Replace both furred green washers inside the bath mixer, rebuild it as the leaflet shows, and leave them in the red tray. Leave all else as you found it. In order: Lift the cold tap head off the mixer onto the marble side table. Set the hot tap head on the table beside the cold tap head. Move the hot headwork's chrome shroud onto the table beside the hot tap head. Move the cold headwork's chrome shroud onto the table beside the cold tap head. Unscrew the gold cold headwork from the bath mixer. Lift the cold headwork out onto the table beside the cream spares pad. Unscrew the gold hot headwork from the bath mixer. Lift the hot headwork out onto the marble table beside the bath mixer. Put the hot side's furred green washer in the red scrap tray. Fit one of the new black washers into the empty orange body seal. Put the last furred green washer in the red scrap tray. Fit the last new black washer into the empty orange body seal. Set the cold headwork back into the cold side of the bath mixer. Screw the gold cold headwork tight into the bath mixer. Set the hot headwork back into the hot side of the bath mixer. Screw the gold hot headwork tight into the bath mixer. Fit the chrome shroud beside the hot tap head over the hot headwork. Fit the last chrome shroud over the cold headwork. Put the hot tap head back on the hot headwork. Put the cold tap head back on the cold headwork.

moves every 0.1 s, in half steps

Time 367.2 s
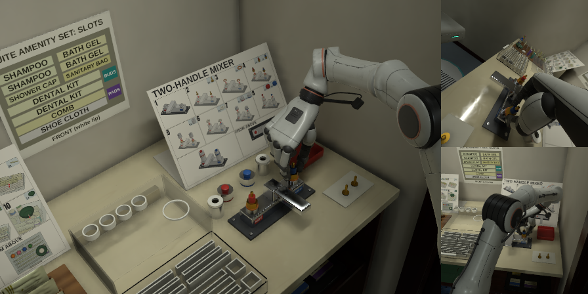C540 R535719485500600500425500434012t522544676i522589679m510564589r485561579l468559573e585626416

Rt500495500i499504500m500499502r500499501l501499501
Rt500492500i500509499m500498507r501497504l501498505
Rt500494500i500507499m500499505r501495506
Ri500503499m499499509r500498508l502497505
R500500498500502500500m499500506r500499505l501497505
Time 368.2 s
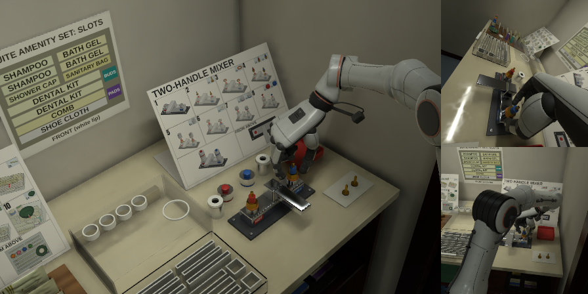C540 R535719485501600499402501478023t522536676i522597678m509562603r486557592l470555583e590617406

R504496498504596502500m500500503l500501501
R502496498504588502500l500500501
R502496498504574500500
R502498498506562500500
R502498496504558500500
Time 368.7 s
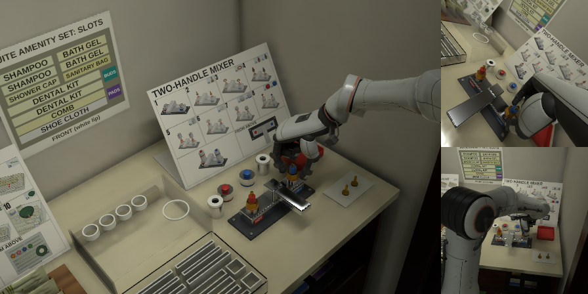C540 R536719486500600498414501552022t522537676i522597678m509562605r486557594l470555585e594608386

R502498496504550498500
R500498498504540498500
R498498498504532500500
R500498498502528500500
R502498498500528498500
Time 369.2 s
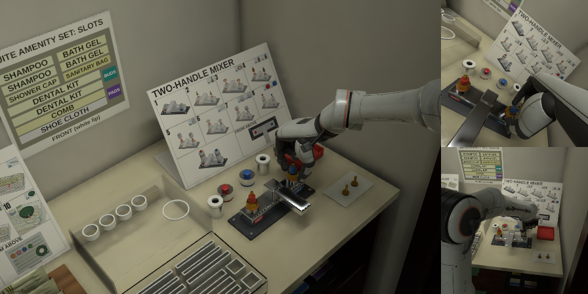C540 R536719485499600499440500580022t522537676i522597678m509562605r486557594l470555585e594606379

R502498500502530498500
R500498498502530498500
R500498498502528498500
R500498498502530498500
R500500498500530498500
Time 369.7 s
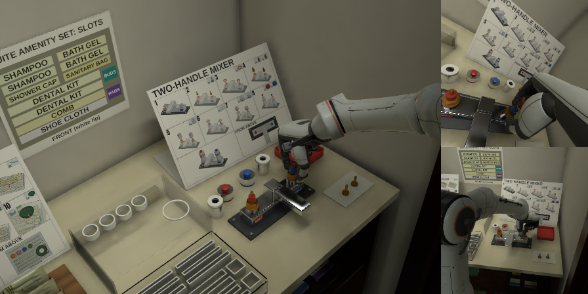C540 R536719485500600500464500593022t522537676i522597678m509562605r486557594l470555585e594605376

R500500500500530498500
R502500500500530498500
R502498500502532498500
R502498500502532498500
R502500498500536498500
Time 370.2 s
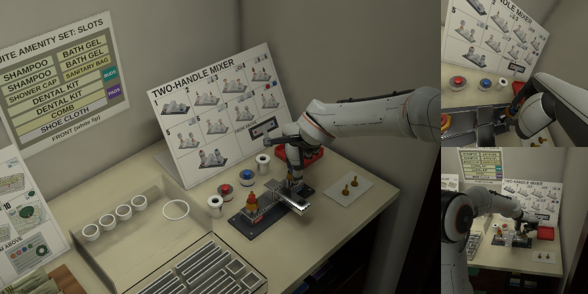C540 R536719485499600500493500600022t522537676i522597678m509562605r486557594l470555585e592605376

R500500498500554498500
R500500500500574498500
R500500500500586496500
R502500498500592496500
R500500498500594496500
